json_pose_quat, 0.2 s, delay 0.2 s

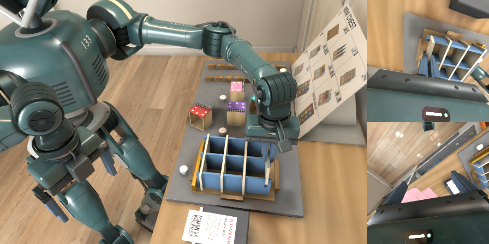R 373 -195 257, 0 0 -100, 0 100 0, 110. L 586 156 134, 0 1 -100, -91 -42 0, 5. Base. Camera 749 -303 706, -50 54 -68, 79 60 -11
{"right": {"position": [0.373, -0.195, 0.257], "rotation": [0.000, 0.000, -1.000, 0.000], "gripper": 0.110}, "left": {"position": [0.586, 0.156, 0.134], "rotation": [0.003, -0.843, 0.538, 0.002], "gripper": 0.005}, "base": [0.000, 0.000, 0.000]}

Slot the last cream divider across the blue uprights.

{"left": {"position": [0.586, 0.156, 0.106], "rotation": [0.004, -0.843, 0.538, 0.002], "gripper": 0.000}}
